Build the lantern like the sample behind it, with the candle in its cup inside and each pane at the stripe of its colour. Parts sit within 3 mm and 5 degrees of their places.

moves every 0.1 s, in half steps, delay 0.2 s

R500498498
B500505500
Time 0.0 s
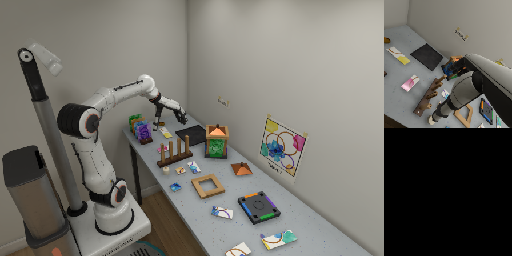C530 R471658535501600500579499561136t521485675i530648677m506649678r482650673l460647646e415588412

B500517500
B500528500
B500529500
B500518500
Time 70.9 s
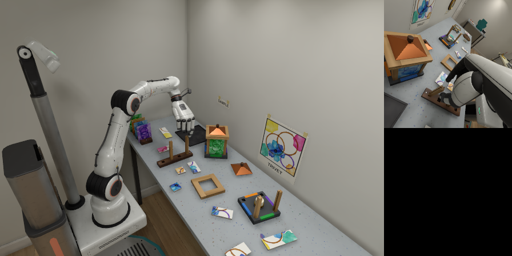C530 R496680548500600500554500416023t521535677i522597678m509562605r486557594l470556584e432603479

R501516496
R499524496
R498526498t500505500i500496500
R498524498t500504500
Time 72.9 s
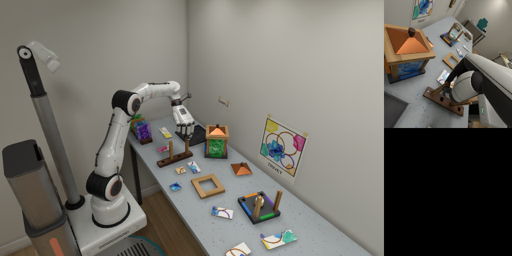C530 R496685548500600500554500416000t521553676i522584677m509563597r486557586l470557577e433603480

R531422451507506497500m500500496r499501496l500501497
R545444427507506497500m500500496
R556466412507506497500
R559480407507506497500m500501497r500502499l500501499
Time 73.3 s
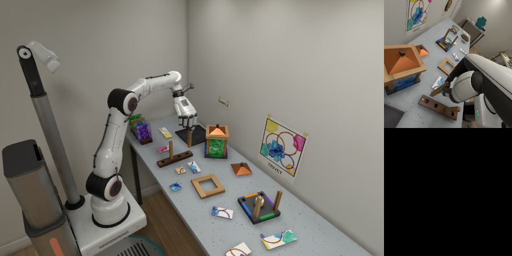C530 R501669541502600504551502414000t521553676i522584677m509563592r486558581l469558574e431599474

R559494409507506497500
R561500407507506497500
R559506407507506495500r499502499
R559510407505508495500
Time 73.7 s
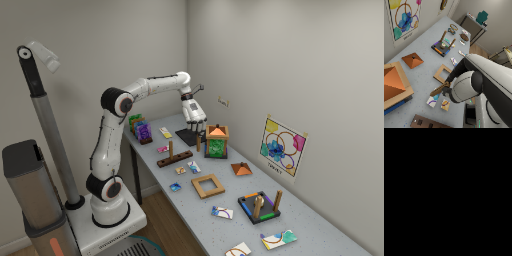C530 R515666521504599510548507412000t521553676i522584677m509564589r486560580l469559572e430593460

R559512405505508495500
R558514411507506497500
R559518409507506497500
R559518409505506495500
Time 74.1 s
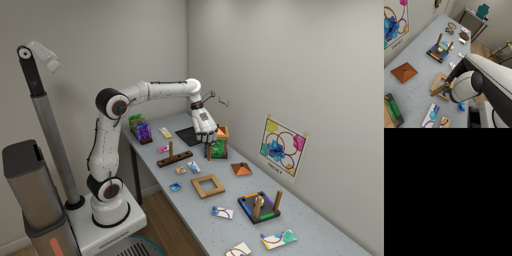C530 R528668501507599515544511411000t521553676i522584677m509564589r485561579l469560572e429591450

R558518411505506495500
R559518409507508495500
R559518407507508497500
R559518409507506497500
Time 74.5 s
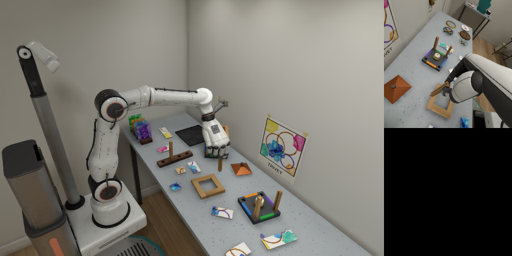C530 R541673482509597520540515410000t521553676i522584677m509564589r485561579l469560572e429590445

R561518409507506495500
R558518413505508495500
R555520416505506497500
R552522422505506497500
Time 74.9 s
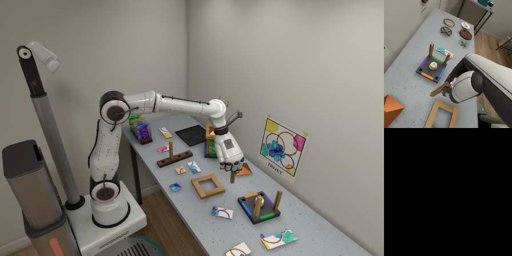C530 R555677462512596526536520409000t521553676i522584677m509564589r485561579l469560572e433590442

R537524441505506497500
R520522467503504496500
R508514487
hold
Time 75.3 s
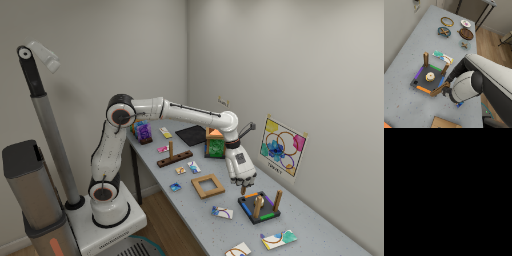C530 R564682447514594530533524409000t521553676i522584677m509564589r485561579l469560572e440592439

hold
R498498500
hold
hold
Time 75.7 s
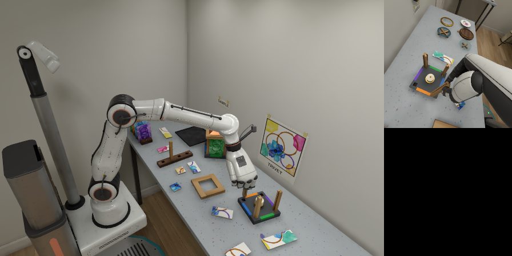C530 R565683447515594529533523408000t521553676i522584677m509564589r485561579l469560572e441592439

R498498502
hold
R498498502
hold
hold
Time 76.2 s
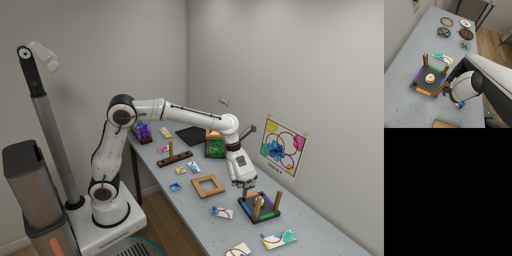C530 R565683447515594529533523408000t521553676i522584677m509564589r485561579l469560572e441592439

Rt503518494
R497500495500500498500
R492506488499500494500
R489508484
R489506482
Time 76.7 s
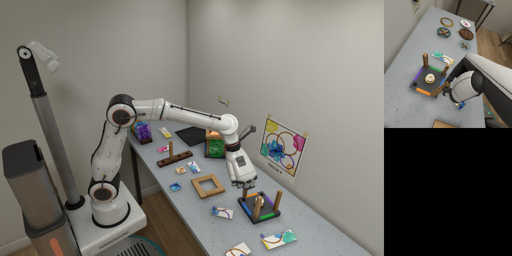C530 R565684446516594529533523408000t522553676i522584677m509564589r485561579l469560572e441592439

R491504482
R491504484
R497502495493500503500
R507496517480500509500
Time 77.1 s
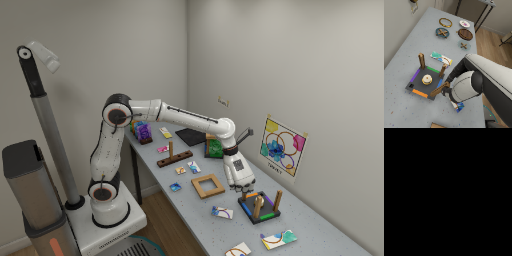C530 R563685443517594529533522408000t522553676i522584677m509564589r485561579l469560572e438591438

R514494535472500511500
R519496544469500513500
R519502544471500513500
R517510542473500514500
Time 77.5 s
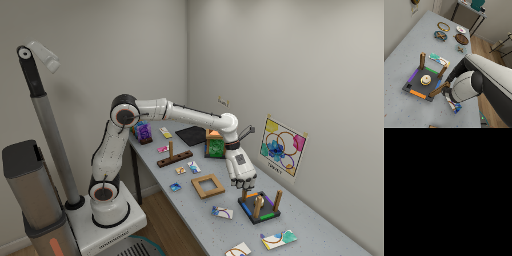C530 R565684446512598515532510406000t522553676i522584677m509564589r485561579l469560572e443593441

R513516533480500511500
R506522521489500506500
R502524511493500503500
hold
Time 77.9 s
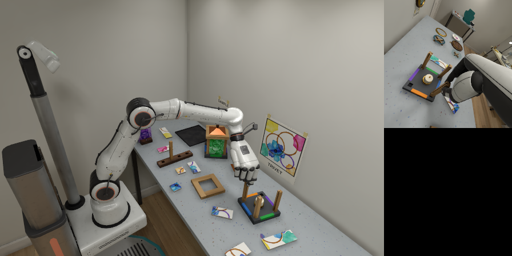C530 R568685453503600497532496405000t522553676i522584677m509564589r485561579l469560572e455600449

hold
hold
R498496500
R498488500
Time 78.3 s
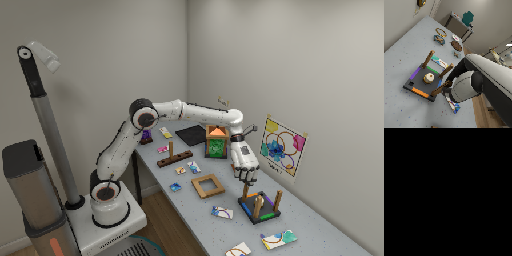C530 R568687453503600495532494405000t522553676i522584677m509564589r485561579l469560572e457601451

R498484500
R498486500
hold
hold
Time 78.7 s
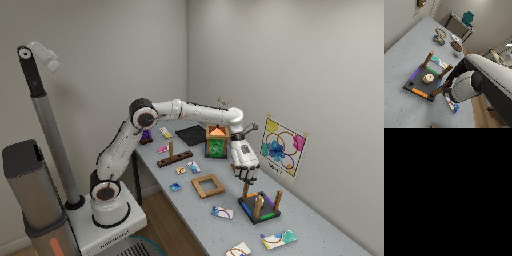C530 R568685453503600495532495405000t522553676i522584677m509564589r485561579l469560572e456601451

hold
R492496488513498496500
R486494475526498488500
R482494464536498482500
R482504466538498482500
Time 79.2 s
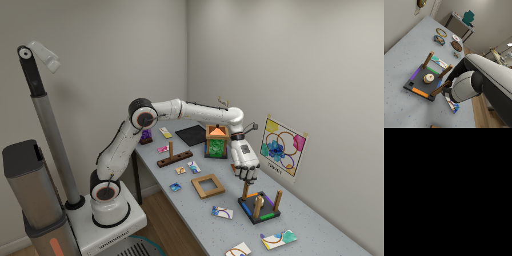C530 R568685453504600499532498405000t522553676i522584677m509564589r485561579l469560572e455600449

R486508477529498485500
R492508488520500489500
hold
R498500498
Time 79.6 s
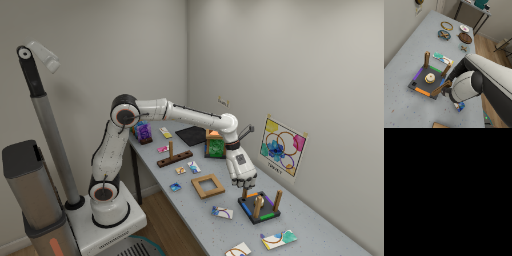C530 R566686448515596523535517408000t522553676i522584677m509564589r485561579l469560572e442593441

hold
hold
R496500497
R495502493500500498500
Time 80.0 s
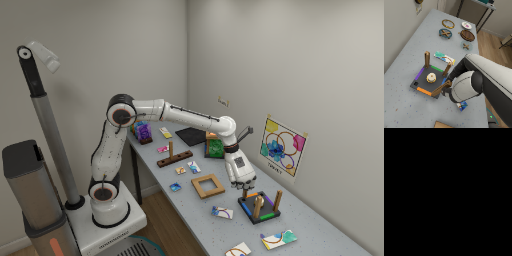C530 R565686448517595527535520408000t522553676i522584677m509564589r485561579l469560572e440592440

R493504491501500496500
R493504491503500496500
R494504489
R494504489500500498500
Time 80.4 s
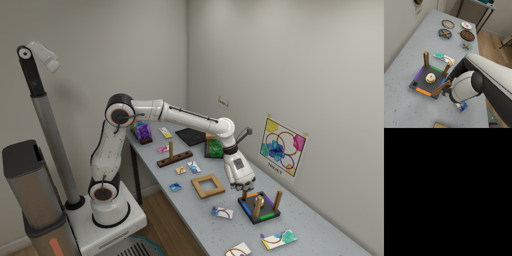C530 R565687447519594527535520409000t522553676i522584677m509564589r485561579l469560572e439592439

R493502491
R493502491
R493502491
R493502491
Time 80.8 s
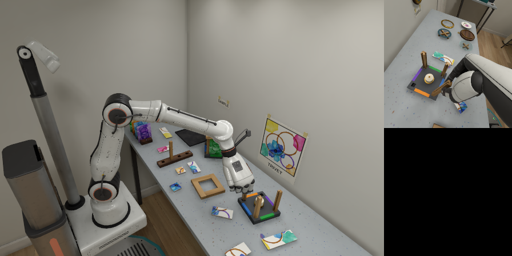C530 R564688445520594528536520409000t522553676i522584677m509564589r485561579l469560572e438591438

R495502491
R498500498495500503500
R501498506491500505500
R504496511489500504500
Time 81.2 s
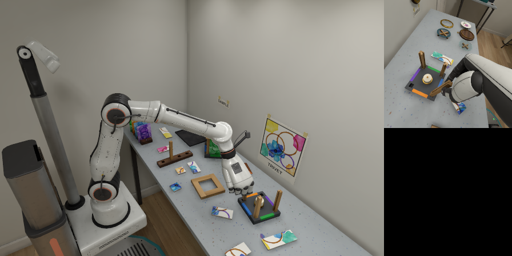C530 R563689443519594528536520409000t522553676i522584677m509564589r485561579l469560572e437591438

R506496513489500504500
R506496513489500506500t501518494
R504498513489500506500
R504498513489500504500
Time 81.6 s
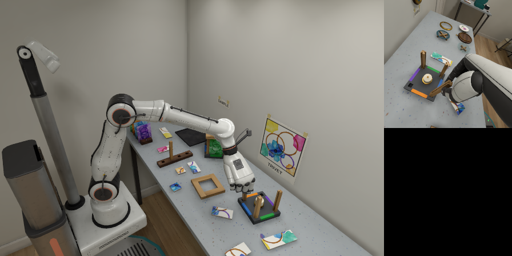C530 R564689445516597520535514407000t522553676i522584677m509564589r485561579l469560572e440592440

R504498511489500502500
R504498511491500505500
R504500511491500505500
R504502513491500505500
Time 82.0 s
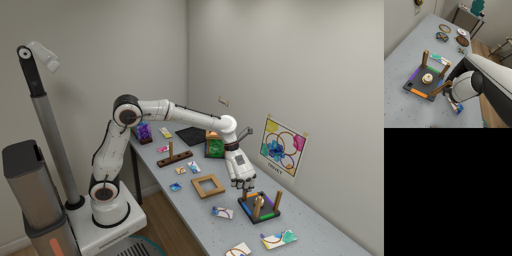C530 R565688447513598512534507406000t522553676i522584677m509564589r485561579l469560572e444594443

R504502513491500505500
R504504513491500505500
R504506513491500503500
R504508513491500503500
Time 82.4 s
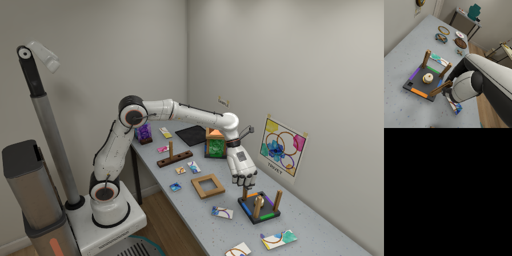C530 R566688449509599506534502406000t521553676i522584677m509564589r485561579l469560572e448596445

R504510511491500505500
R504512511491500505500
R498498498502500498500
R495500491
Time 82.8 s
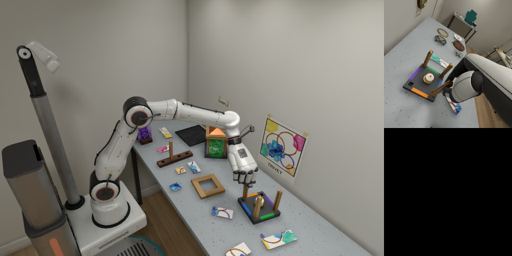C530 R567688452507600499534496406000t521553676i522584677m509564589r485561579l469560572e452598448

hold
hold
hold
R498500500
R498496500
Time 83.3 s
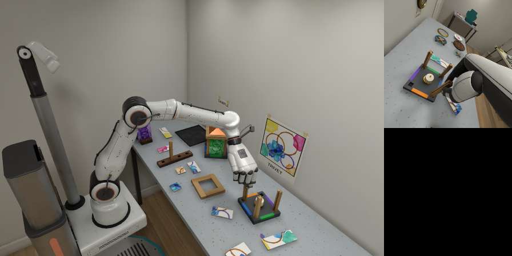C530 R567687451508600501534498406000t521553676i522584677m509564589r485561579l469560572e451598448

R498480500
R498466500
R498464500
R498474500
hold
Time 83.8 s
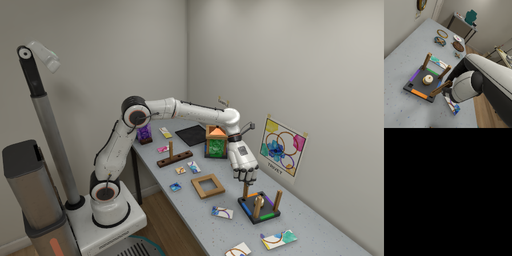C530 R567683451508600501534498406000t521553676i522584677m509564589r485561579l469560572e450597447

hold
hold
hold
R494494489507500497500
R489496480515502495500
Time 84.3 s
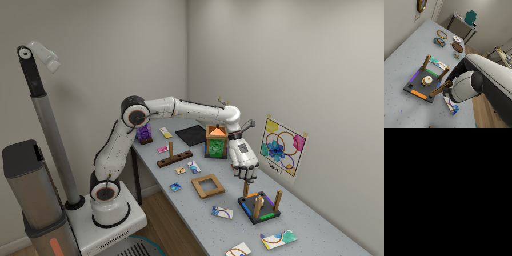C530 R567681451508600501534498406000t521553676i522584677m509564589r485561579l469560572e450597447

R489508480521504494500
R492526486523504494500
R495528491519504493500
R497518495513502494500
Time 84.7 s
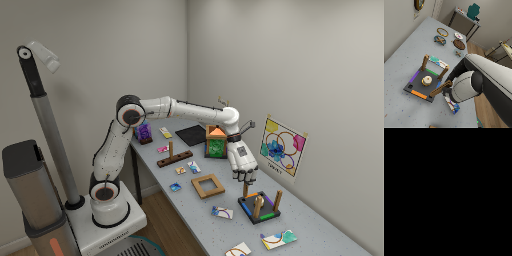C530 R566681449511599510533506406000t521553676i522584677m509564589r485561579l469560572e446595444

R496506497507500497500
hold
R498498500
hold
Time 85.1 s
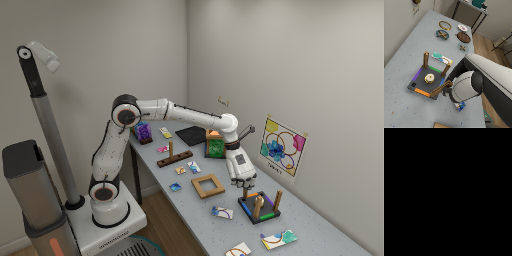C530 R566686448515597521532515406000t521553676i522584677m509564589r485561579l469560572e443593441

Rt503518494
R497502495502502498500
R495504491
R494504489502500498500
R493504491502500498500
